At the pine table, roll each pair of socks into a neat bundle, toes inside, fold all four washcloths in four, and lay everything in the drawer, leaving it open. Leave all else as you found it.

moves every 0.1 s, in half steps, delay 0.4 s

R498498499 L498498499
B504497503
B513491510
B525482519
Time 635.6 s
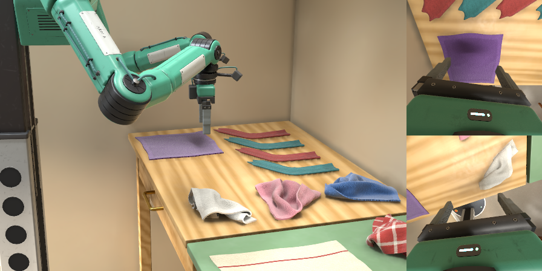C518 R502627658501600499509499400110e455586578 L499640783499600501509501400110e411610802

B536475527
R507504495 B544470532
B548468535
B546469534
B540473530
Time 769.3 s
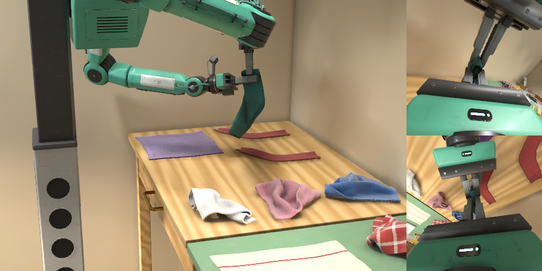C518 R541607751505599486527512595007e535557666 L548611747595482473469467411007e406609787

R496498498500500500511
R498496499
R499494497500500500509
R500484496e507484499
R502470496500500500509e514464499
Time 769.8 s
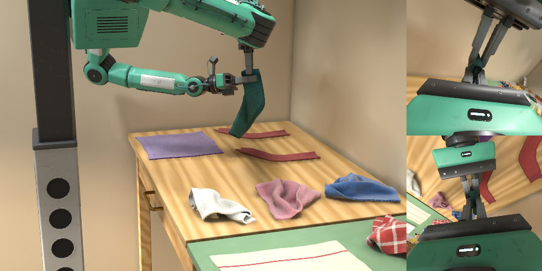C518 R541607751506599486528512595022e535557666 L548611747595482473468467411007e406609787

R505460496e515460497
R506460494502500501509
R511472492
R521488491500500500509
R535496485
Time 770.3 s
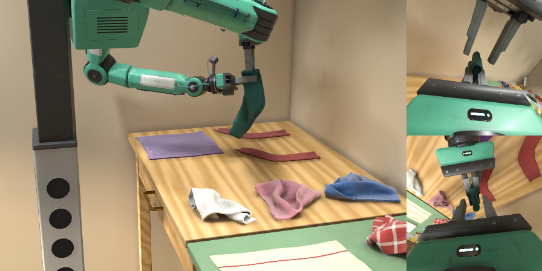C518 R541601751506599486527512595040e538551666 L548611747595482473468467411007e406609787

R547498480500500500508
R561498474
R572498470500500500509
R584498465
R589498464
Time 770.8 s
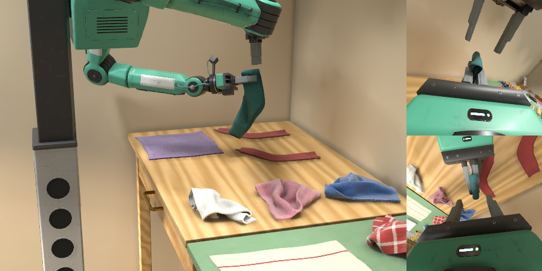C518 R549598749506599486527512595066e540548663 L548611747595482473468467411007e406609787

R564498473
R525498486
hold
hold
hold
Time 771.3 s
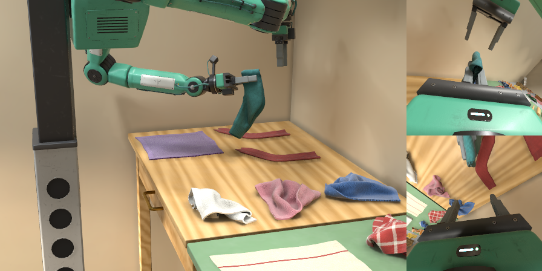C518 R569598742505599486527512595075e542545659 L548611747595482473468467411007e406609787

hold
L499498497497500501500
L500498500486502504500
L500498504473502508500
L502500505465502511500
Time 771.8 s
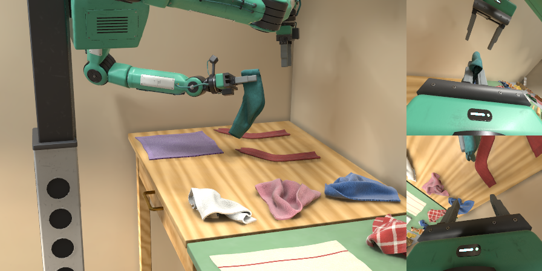C518 R571598741506599486527512595075e543545659 L547611747595482473468467411007e406609787

L502500505465502511500
L502500505465502511500
L502500505465502511500
L500500504463502510500
L499500506463502510500
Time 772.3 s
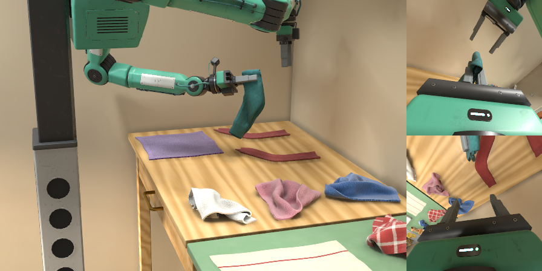C518 R571598741506599486527512595075e543545659 L548611749595483476470445422007e406609787

L500502504466502509500
L502502505466502509500
L502502505465500511500
L500502504465500511500
L500502504464502508500
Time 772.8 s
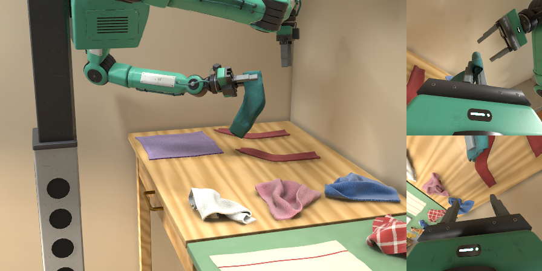C518 R571598741506599486527512595075e543545659 L549612751596484479475422443007e406609787

L500502504464502508500
L500504504463502510500
L500504504463502510500
L500502504464500508500
L500502504466500509500
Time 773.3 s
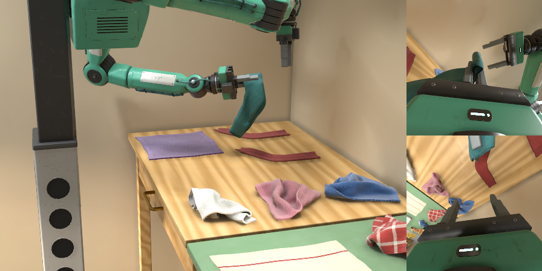C518 R571598741506599486527512595075e543545659 L549613753598486483482405476007e406609787

L501504503466502509500
L501504503464502508500
L500504504464500508500
L500504504464500508500
L499504502464500508500
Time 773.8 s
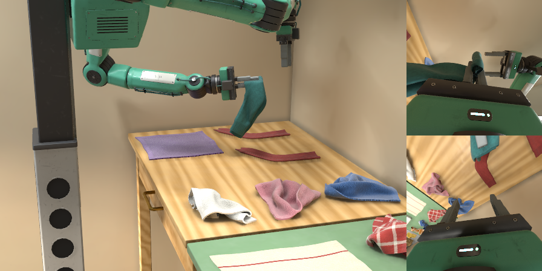C518 R571598741506599486527512595075e543545659 L550615755598489486490401509007e406610786

L499506502464500508500
L499506502464500508500
L499506502464500508500
L499504502464500508500
L499504502464500508500
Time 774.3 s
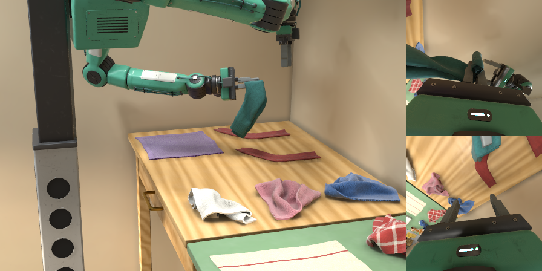C518 R571598741506599486527512595075e543545659 L550616756599492490497409542007e405611784

L499504502464500508500
L499506502465500506500
L499506502465498506500
L499506502464498508500
L498506499462500507500e504502497
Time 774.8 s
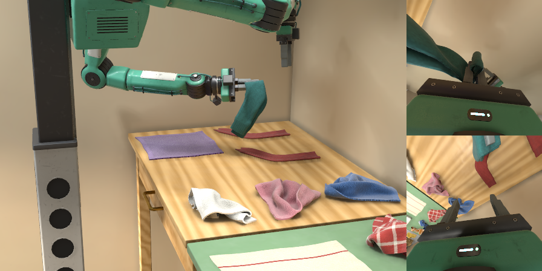C518 R571598741506599486527512595075e543545659 L550618757600496491503427568007e405611782

L498506499463500505504e511492526
L499506502465498506500
L500508500464498508500
L498508499464498508500
L496506498464498508500
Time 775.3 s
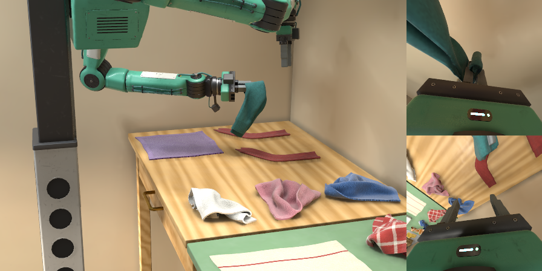C518 R571598741506599486527512595075e543545659 L550620758600499493506454589007e404613778

L496506498464498508500
L498506499465498506500
L499508497463498505500
L499508497462498507500
L498506499464498508500
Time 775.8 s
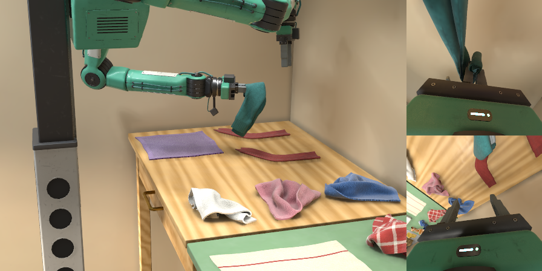C518 R571598741506599486527512595075e543545659 L550623759600504494506487599006e404612781

L496506498467498507500
L497502496480498503500
L497500496493500501500
hold
L499498497
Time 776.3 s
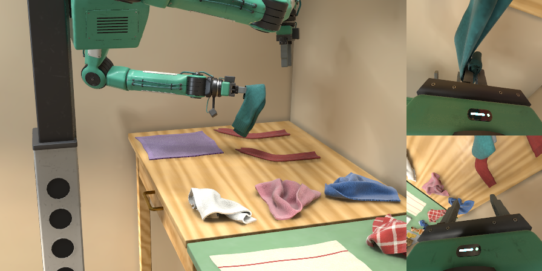C518 R571598741506599486527512595075e543545659 L550625759599508494504521598006e405611782

hold
hold
hold
hold
hold
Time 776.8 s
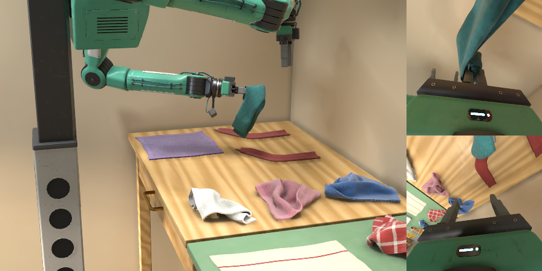C518 R571598741506599486527512595075e543545659 L550626759599509494503527596006e405611782

hold
hold
hold
hold
hold
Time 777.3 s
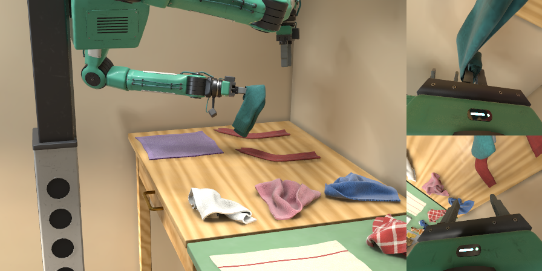C518 R571598741506599486527512595075e543545659 L550626759599509494503527596006e405611782

hold
hold
hold
hold
hold
hold
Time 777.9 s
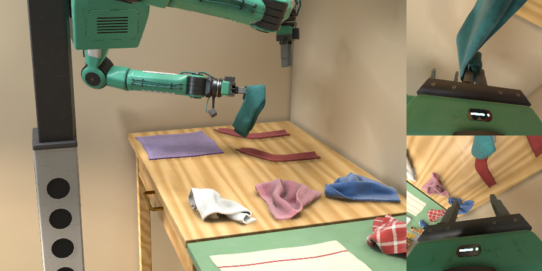C518 R571598741506599486527512595075e543545659 L550626759599509494503527596006e405611782

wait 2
L497500496485498503500
L497504496470496505500
L498504499463496505500
L498506499463496505500
L496506498465496506500
L497506496465496506500
L497504496462496507500
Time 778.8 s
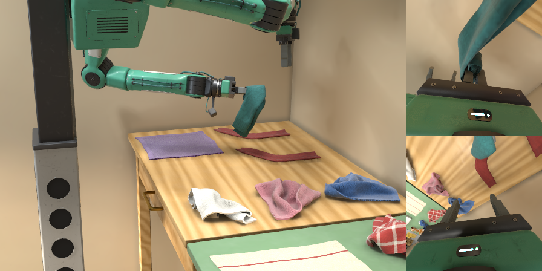C518 R571598741506599486527512595075e543545659 L550626759599510494501540592006e405612781

L497504496462496507500
L497504496465496506500
L497504496465496506500
L497506496465496506500
L497506496465496506500
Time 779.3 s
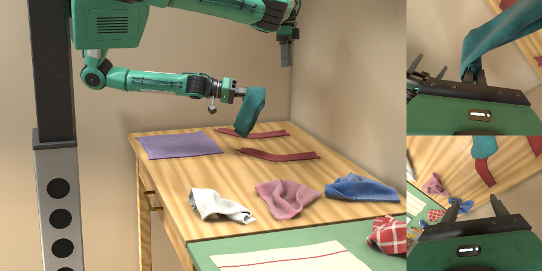C518 R571598741506599486527512595075e543545659 L550628759599514494495569572006e405612781

L497506494465496506500
L497504494464494508500
L497504494464494508500
L497504494465496506500
L497504494465496506500
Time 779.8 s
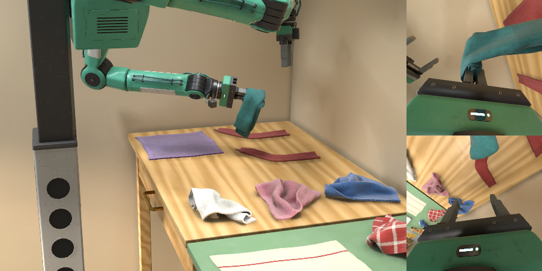C518 R571598741506599486527512595075e543545659 L550630758598517493488588545006e404612781

L496504495465494506500
L497504494464494508500
L497506494464494508500
L497504494465494506500
L497504494465496506500
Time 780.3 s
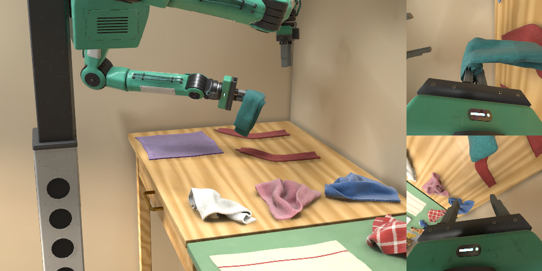C518 R571598741506599486527512595075e543545659 L549632757597521491481597513006e404612780

L496504491464496508500
L496504491464494508500
L496504491464494508500
L498504492464494508500
L498502492464494508500
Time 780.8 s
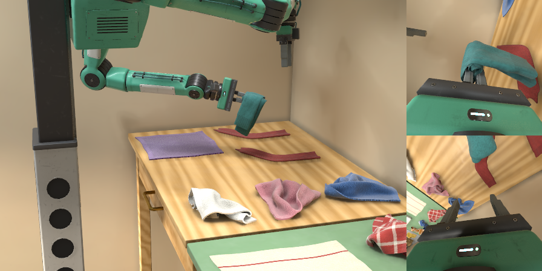C518 R571598741506599486527512595075e543545659 L549634756597524489475594479006e404612780

L496502491466494509500
L496502491466494509500
L496502491467494507500
L497502494479496505500
hold
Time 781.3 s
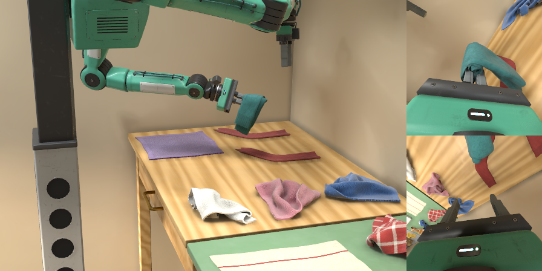C518 R571598741506599486527512595075e543545659 L548635754595526486470580448006e404612780

hold
hold
hold
hold
hold
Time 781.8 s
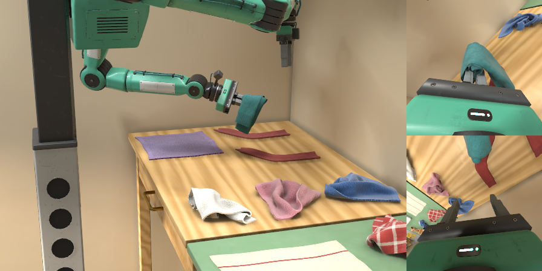C518 R571598741506599486527512595075e543545659 L548636753595528484469567433006e404612779

hold
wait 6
L497496494485498503500
L497496489469496506500
L497498489463494505500
L497498489463494505500
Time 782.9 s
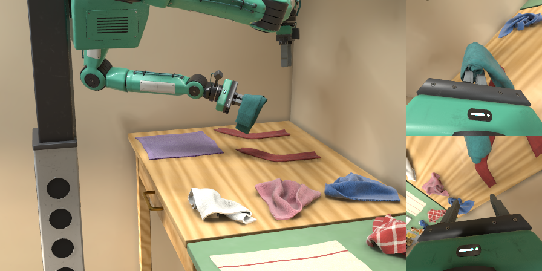C518 R571598741506599486527512595075e543545659 L548636753595528484469567433006e404612779

L497498489464494508500
L497496489464496508500
L497496489465496506500
L498496490465494506500
L498496490464494508500
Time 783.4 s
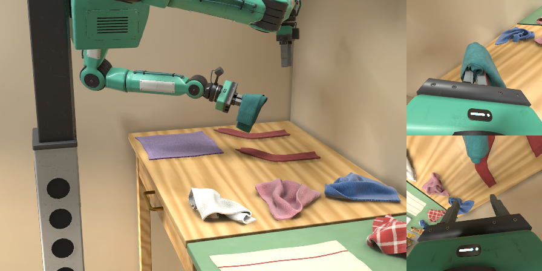C518 R571598741506599486527512595075e543545659 L547636752594527481470547417006e404612779

L497496489464494508500
L497494489464494508500
L497494489464494508500e503502495
L497494489464496508500e505502496
L497494489464496508500e504502497
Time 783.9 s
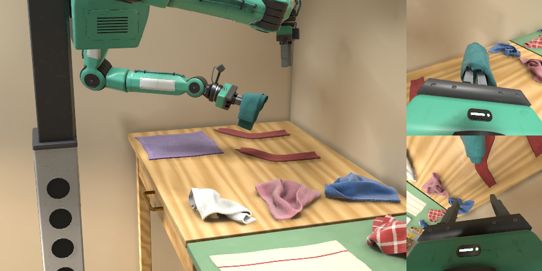C518 R571598741506599486527512595075e543545659 L547636749594527477472515405006e404612779

L498494492466494509500e504502500
L498494492466494509500
L498494492464494508500
L498494492464496508500
L498492492466496509500
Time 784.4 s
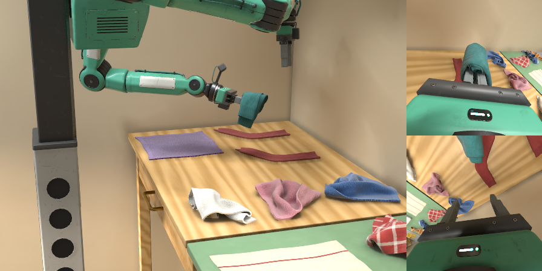C518 R571598741506599486527512595075e543545659 L547635747593525473478477405006e404613777

L498492492466494509500
L498492490466494509500e502504488
L498492490466496509500e504502493
L498494492464496508500e503502495
R499498497 L498494492463494510500
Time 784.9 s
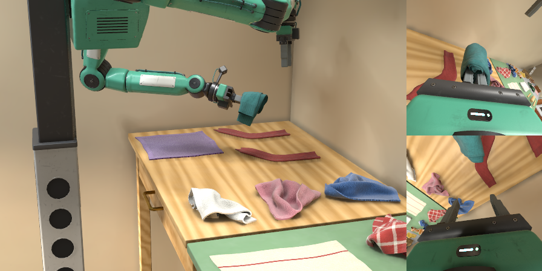C518 R571598741506599486527512595075e543545659 L546633745592523469486446417006e404613777

L499492493465494511500
L498490495466496509500e504500500
L497492494466496509500e505498507
L497492494466496509500e504502497
L498492492465496511500
